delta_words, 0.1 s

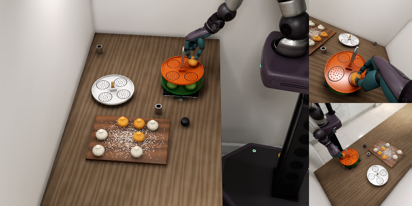R 158 1180 1464, -6 97 -25, -97 0 25, 3, tips 16 33 124, 16 59 125, 7 43 69, -10 41 60, -22 40 55. Base. Camera 1309, 0 71 71, 100 0 0

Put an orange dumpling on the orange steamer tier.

R left 1 down 3 tipaway 0 close 3t500503499i501497499m500500500r500500500l501500500 B500500500
